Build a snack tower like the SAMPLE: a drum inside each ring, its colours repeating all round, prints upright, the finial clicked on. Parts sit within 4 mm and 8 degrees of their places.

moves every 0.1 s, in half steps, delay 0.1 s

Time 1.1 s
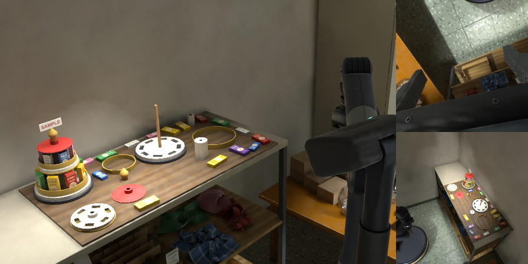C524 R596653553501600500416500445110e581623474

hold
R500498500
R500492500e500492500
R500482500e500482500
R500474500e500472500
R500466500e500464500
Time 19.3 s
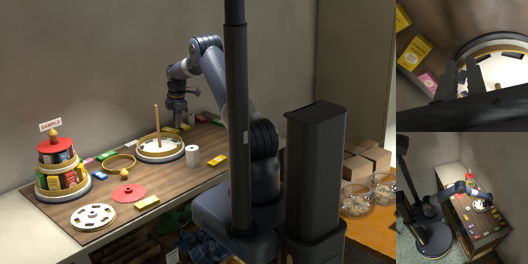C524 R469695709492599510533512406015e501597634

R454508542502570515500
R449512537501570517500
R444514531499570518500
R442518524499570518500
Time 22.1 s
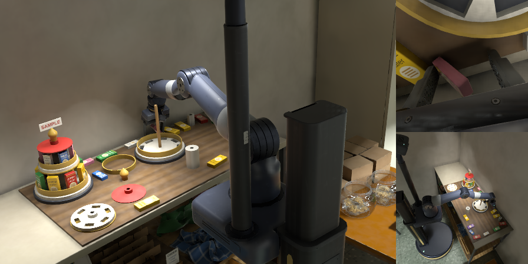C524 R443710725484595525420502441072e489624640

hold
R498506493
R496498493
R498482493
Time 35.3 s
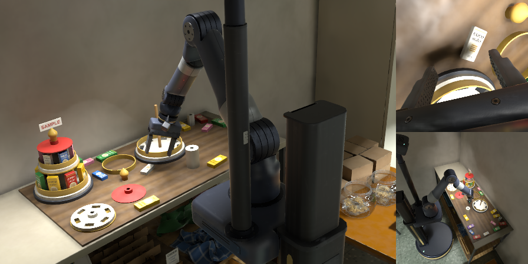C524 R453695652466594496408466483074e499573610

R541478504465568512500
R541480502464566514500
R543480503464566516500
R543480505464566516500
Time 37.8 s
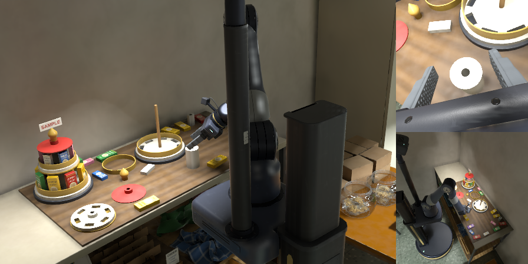C524 R482689655425564514519500598074e528571616

R501518498
R498526499
R498530499
R500532500
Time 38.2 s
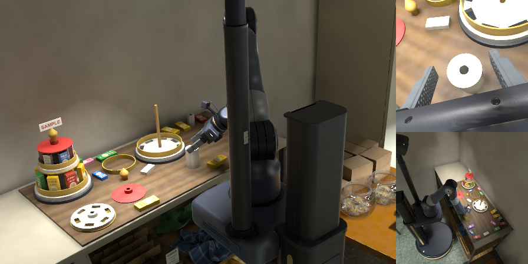C524 R482693655425564514519500598071e528574620

R502530501
R500524500
R501516498
hold
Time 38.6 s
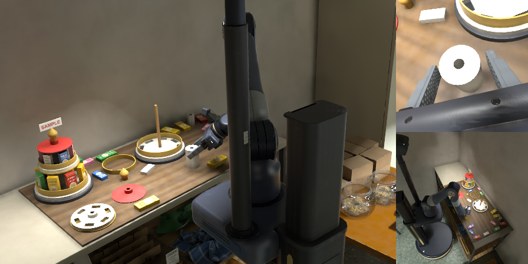C524 R482699655425564514519500598066e527579625

hold
hold
R501500498500500500479
hold
hold
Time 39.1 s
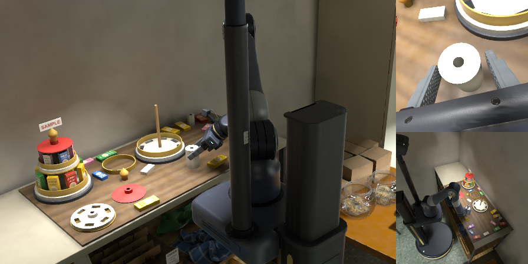C524 R482700655425564514519500598060e527580626

R500498500
hold
hold
R500492500500500500497
R500478500
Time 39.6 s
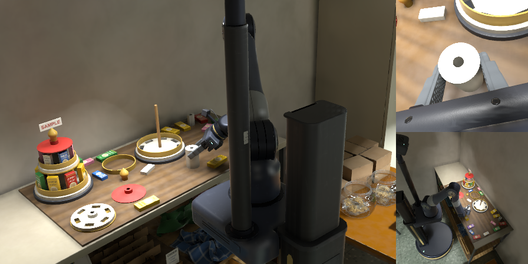C524 R482700655425564514519500598048e527580626

R497454503501492498500
R490424512501480496500
R483400522501468496500
R476392530499458496500
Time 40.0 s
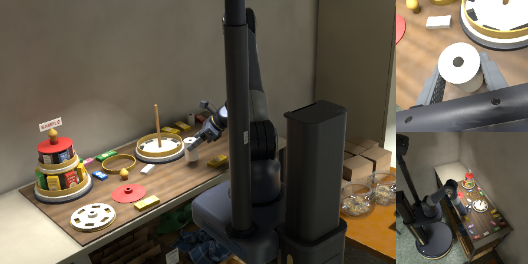C524 R481690656425565509512499599048e527573618

R474388536499452498500
R471386541498450499500
R471392541498454499500
R468398543499456502500
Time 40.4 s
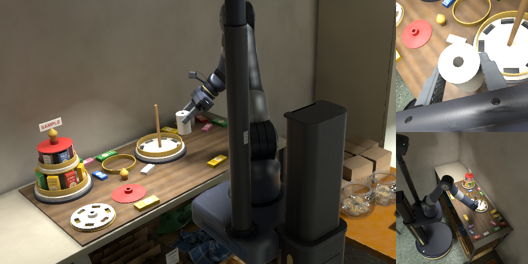C524 R475666664428567484478500598048e525568612

R469414539498460506500
R472440535498466506500
R479464529498476506500
R485488516498486506500
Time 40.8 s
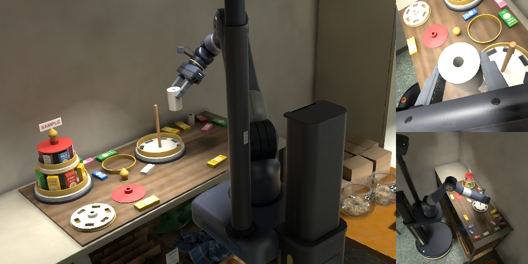C524 R469647674435566462450501587048e520574619

R491500508499492504500
R498502501
hold
hold
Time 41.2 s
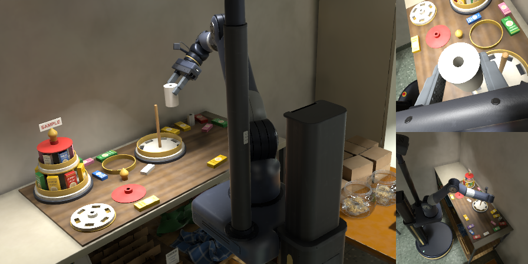C524 R467646676437565457444501583048e518578623

hold
R492500506
R479500514
R461502524
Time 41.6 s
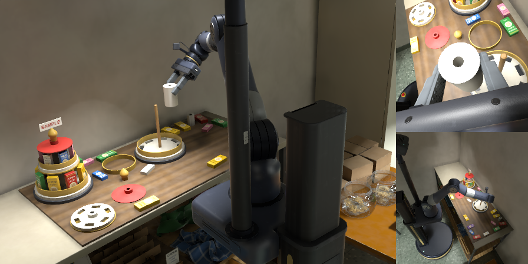C524 R466646677437564457444500583048e518579624

R450502533
R447502536498500499500
R450504535
R462508522
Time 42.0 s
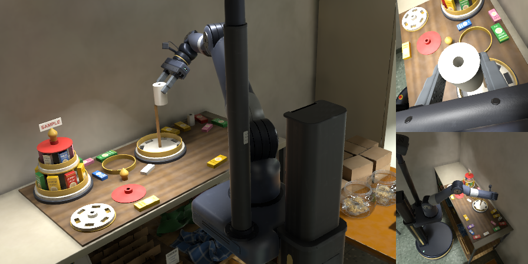C524 R455647685437564456444502583048e513587630

R479510513
R493510504
R500512500
R502510499
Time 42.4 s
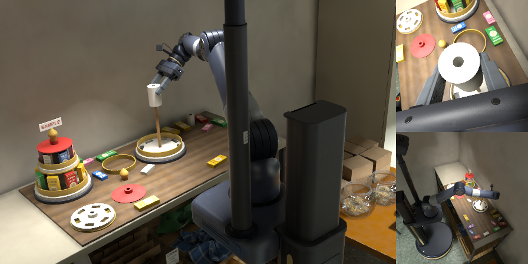C524 R450649688437564456444501583048e510592633

R502506499
hold
R501500498
hold
hold
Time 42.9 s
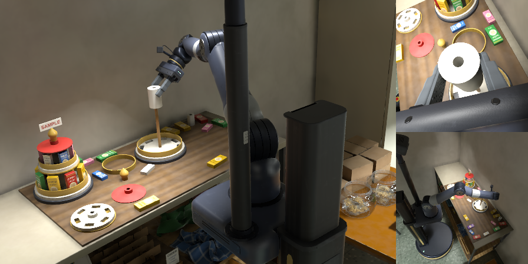C524 R450651688437564457444501583048e510593634

hold
hold
hold
R503496497
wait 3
R502514499
R502530499
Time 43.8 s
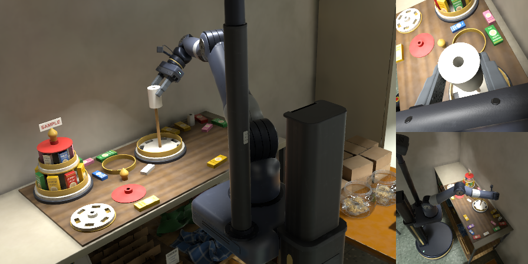C524 R450651688437564457444501583048e510593633

R502554499
R503572497
R501582496
R502582499
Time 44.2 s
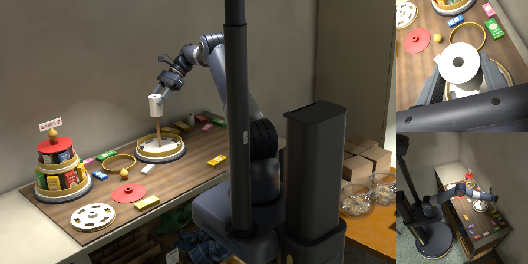C524 R451662688437564457444501583048e509596636

R502582499
R502582499
R502578499
R502574499
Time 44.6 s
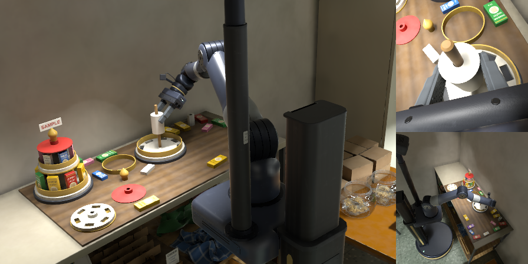C524 R451680687437564456444501583048e508604640

R502556499
R502538499
R502522499
R502512499
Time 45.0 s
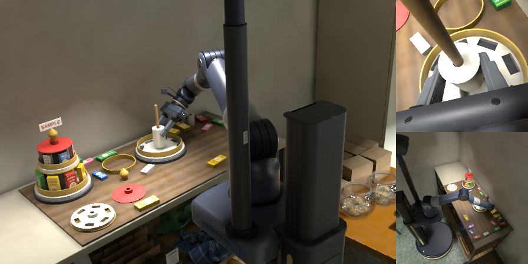C524 R451693687437564456444501583048e507611643

hold
hold
R501498498
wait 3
R502498499500500500510
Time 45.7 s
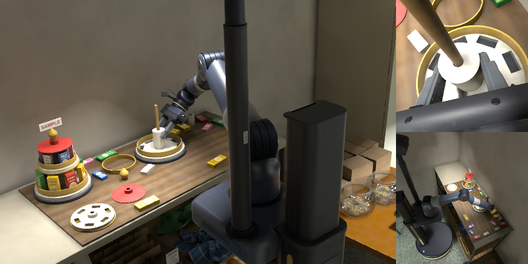C524 R451695687437564456444501583048e507612643

hold
hold
hold
R501494498
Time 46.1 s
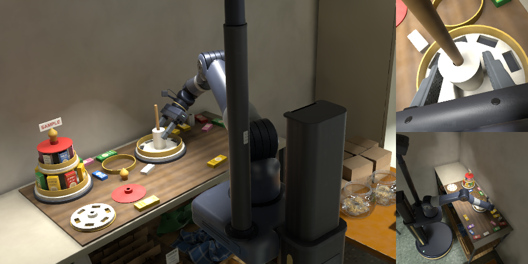C524 R451695687437564456444501583058e507612643

R501486498
R501474498502500499500
R502454499504500495500
R502440499508500488500
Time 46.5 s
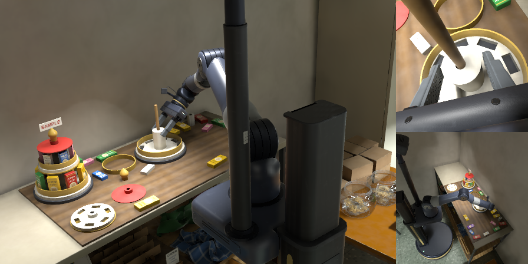C524 R451692687437565457444501583058e507610642

R506440502520500470500
R510448503531500455500
R511450504540500443500
R515456507542500440500
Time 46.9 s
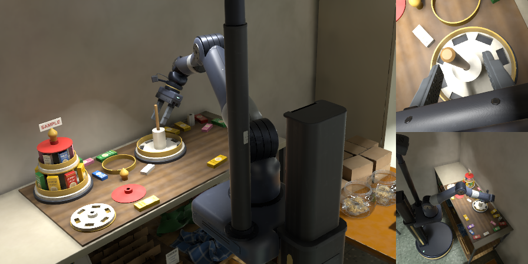C524 R452679688457585470445501583058e505596634

R514460509541502441500
R514470509534502450500
R511480505523500467500
R508492502512500481500
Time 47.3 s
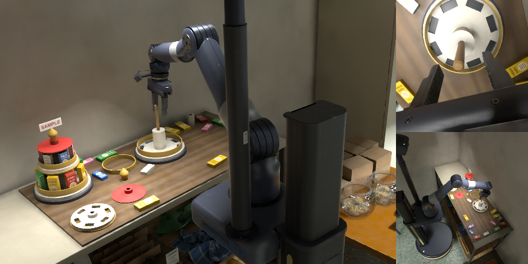C524 R455672690492599494445500584058e497585622

hold
hold
hold
B500498500
B502491500
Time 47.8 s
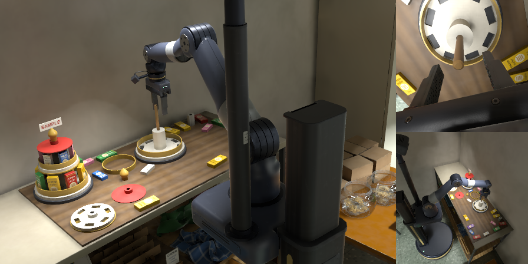C524 R455671691500600500445500584058e495585621

B504479500
B505467500
B507457500
B509449500
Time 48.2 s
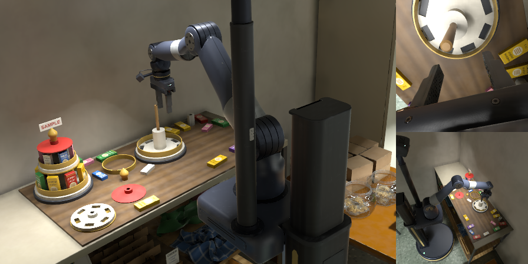C524 R461671696500600500445500584058e502585627

B510443500
B510439500
B510437500
B510439500
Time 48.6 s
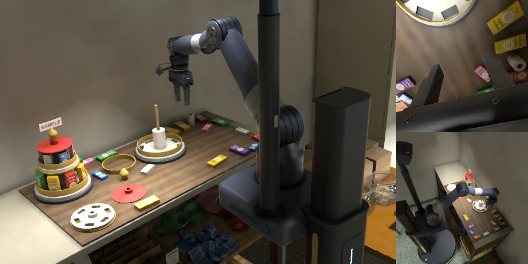C524 R480671713500600500445500584058e520585644

B510444500
R501498498 B509450500
B507459500
B505468500
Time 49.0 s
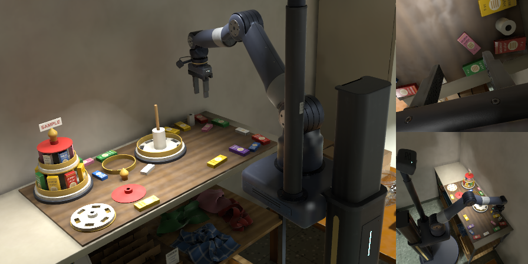C524 R498671731500600500445500584058e538585661

B503480500
B501491500
hold
hold
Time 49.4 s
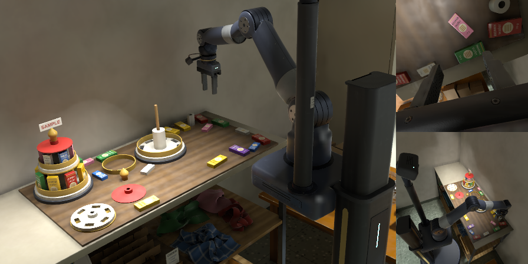C524 R506671738500600499445500584058e546584668

hold
hold
R504498501500506500492
R505500506498516499500
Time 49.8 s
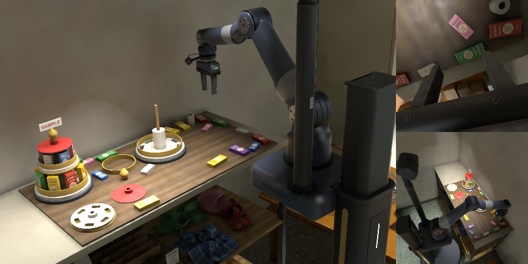C524 R505671737500600500445500584058e545585668

R508512515497532497500
R512528522497546495500
R513546525498560493500
R514556523496568493500
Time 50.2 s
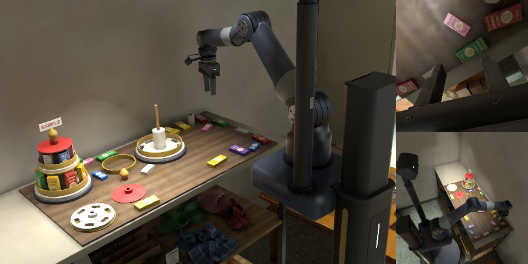C524 R507674741502600498466503594050e545589671

R514564523497572491500
R514562523499570489500
R513564521499572489500
R511562520499570489500
